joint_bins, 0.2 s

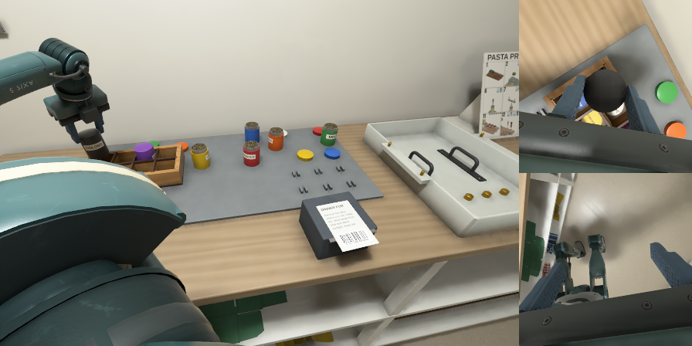R joints -17 141 42 87 -41 103 -150, 391 -279 401, 0 0 -100, 0 -100 0, 110. L joints 77 118 -76 87 -107 83 -108, 163 766 147, -7 41 -91, 98 19 1, 51. Torso joints 314. Base. Head 45 39. Camera 90 60 453, 55 55 -63, 70 -71 0

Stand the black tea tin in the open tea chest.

128 128 128 128 128 128 128 255 130 128 119 129 127 121 131 92 128 128 128 128 128 128
